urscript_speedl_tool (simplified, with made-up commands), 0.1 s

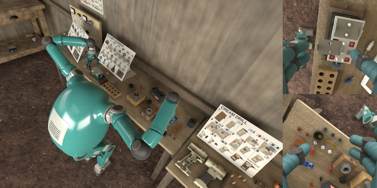R 234 845 560, -1 100 0, -100 -1 6, 63, tips 0 -40 145, 12 39 147, -12 39 147. L -321 935 1161, -1 100 -2, 59 2 81, 66, tips 0 42 146, 12 -41 147, -12 -41 147. Base. Camera 1075, 8 73 68, 99 -11 0

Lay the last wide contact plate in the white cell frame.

right: speedl(in_tool([0.000, 0.000, 0.000, 0.00, 0.00, 0.00]), a=5)
right: rq_move(128)
right: set_thumb([0.000, 0.000, 0.000])
right: set_index([0.000, 0.000, 0.000])
right: set_middle([0.000, 0.000, 0.000])
left: speedl(in_tool([-0.016, 0.003, 0.030, 0.00, 0.00, 0.00]), a=5)
left: rq_move(122)
left: set_thumb([0.000, 0.000, 0.000])
left: set_index([0.000, 0.000, 0.000])
left: set_middle([0.000, 0.000, 0.000])
set_base([0.000, 0.000, 0.00])
